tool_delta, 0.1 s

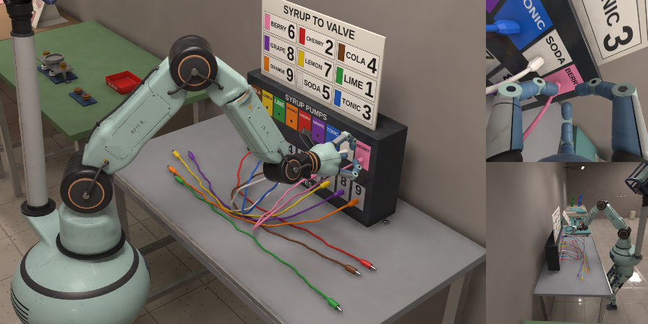R 290 865 1448, 78 20 59, 60 -50 -63, 29, tips 0 -23 132, 19 11 132, -20 11 132. Base. Camera 1101, 0 52 85, 100 0 0

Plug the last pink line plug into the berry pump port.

R521491472508500499501t500499500i500500500m500500500 B500500500
